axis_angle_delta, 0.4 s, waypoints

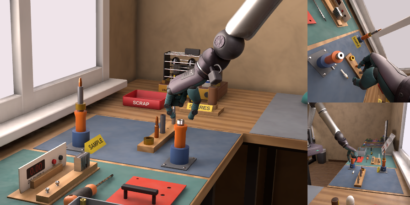R 561 146 105, 19 -26 -95, 80 59 0, 19, tips 15 23 124, 15 71 125, 6 43 74, -10 40 66, -21 39 59. Camera -308 1147 471, 68 -69 -25, -71 -70 2

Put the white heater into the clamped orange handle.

position: 1.5 -1.7 -3.9; rotation: -0.53 -0.34 -0.78 13.7; gripper: 2.2; thumb: -0.1 -0.2 0.0; index: -0.1 0.2 0.0; middle: 0.0 0.0 0.1; ring: 0.0 0.0 0.0; little: 0.0 0.0 0.1
